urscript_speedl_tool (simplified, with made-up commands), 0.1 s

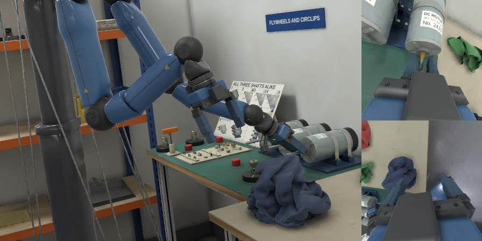R 85 268 1253, 32 94 -13, -78 19 -59, 94. L 378 477 1752, 72 68 14, 41 -26 -87, 31. Camera 562, -2 18 98, 99 11 0

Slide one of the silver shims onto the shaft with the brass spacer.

right: speedl(in_tool([0.000, 0.000, 0.000, 0.00, 0.00, 0.00]), a=5)
right: rq_move(0)
left: speedl(in_tool([0.036, -0.086, -0.149, -0.10, 0.14, -0.54]), a=5)
left: rq_move(172)
